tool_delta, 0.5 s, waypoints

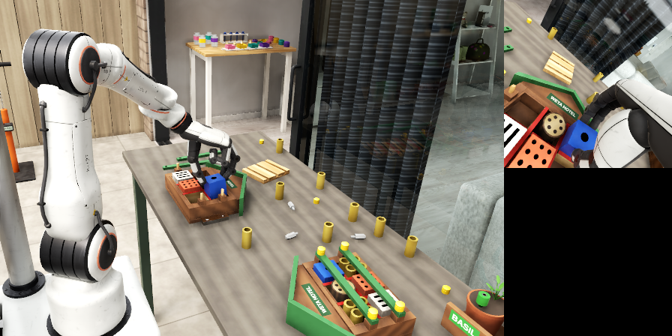R -87 611 1183, 12 99 -4, 88 -9 46, 48, tips 22 31 177, 34 100 178, 9 100 178, -14 61 79, -31 59 72. Base. Camera 720, 2 44 90, 100 -4 0

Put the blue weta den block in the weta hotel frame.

R495504533510511501486t502520496i499489498m499491497r500500500l501500500 B500500500
